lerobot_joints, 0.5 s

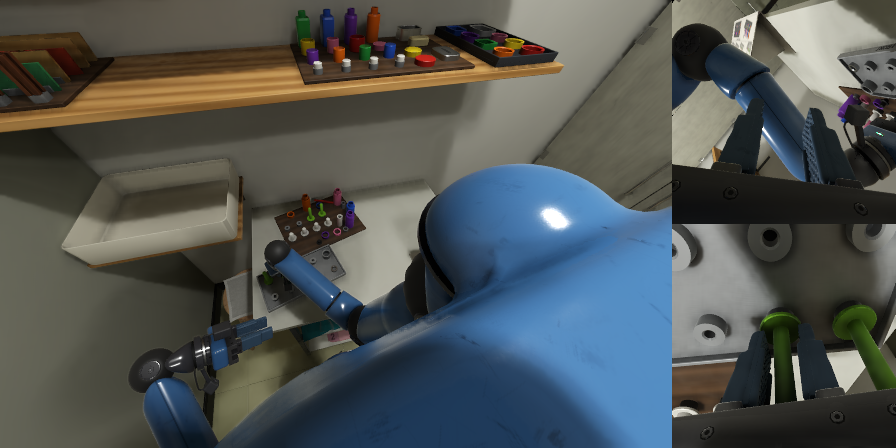R joints -14 6 97 -4 -89 18, 519 -123 846, 26 -2 -97, 8 100 0, 26. L joints 0 -12 123 73 -107 -41, 311 10 1022, -17 -92 -36, 87 3 -50, 36. Torso joints 719. Base. Head -38 52. Camera 89 -46 1638, 48 -38 -79, -62 -78 0
{"right_j1.pos": -14.0, "right_j2.pos": 6.1, "right_j3.pos": 96.8, "right_j4.pos": -4.4, "right_j5.pos": -88.7, "right_j6.pos": 18.1, "right_grip.pos": 28, "left_j1.pos": -0.3, "left_j2.pos": -12.0, "left_j3.pos": 123.4, "left_j4.pos": 73.3, "left_j5.pos": -107.0, "left_j6.pos": -40.6, "left_grip.pos": 38, "t1.pos": 719.5, "forward.pos": 0.0, "left.pos": 0.0, "turn_left.pos": 0.0, "pan.pos": -38.3, "tilt.pos": 52.3}

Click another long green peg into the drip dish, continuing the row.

{"right_j1.pos": -14.1, "right_j2.pos": 7.5, "right_j3.pos": 104.0, "right_j4.pos": -4.5, "right_j5.pos": -97.5, "right_j6.pos": 17.4, "right_grip.pos": 28, "left_j1.pos": -0.3, "left_j2.pos": -12.0, "left_j3.pos": 123.4, "left_j4.pos": 73.2, "left_j5.pos": -107.0, "left_j6.pos": -40.6, "left_grip.pos": 38, "t1.pos": 719.4, "forward.pos": 0.1, "left.pos": -0.1, "turn_left.pos": 0.0, "pan.pos": -38.3, "tilt.pos": 52.3}
